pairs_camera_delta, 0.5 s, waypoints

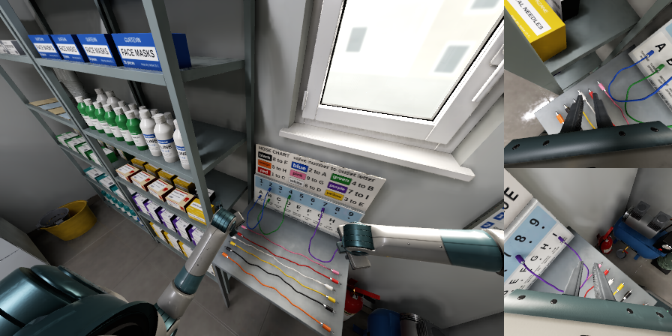R 374 332 661, 32 54 78, 9 80 -59, 23. L -93 302 828, 3 45 89, 82 -52 23, 24. Base. Camera 1671, 0 -79 -61

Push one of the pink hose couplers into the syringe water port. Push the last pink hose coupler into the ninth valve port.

R: position x=+18 y=+93 z=+55 rotation rx=-11.5 ry=+23.2 rz=+15.7 grip=+2 | L: position x=+31 y=-11 z=+80 rotation rx=-5.4 ry=-26.1 rz=-8.0 grip=+1 | base forward=+0 left=+0 turn_left=+0.0
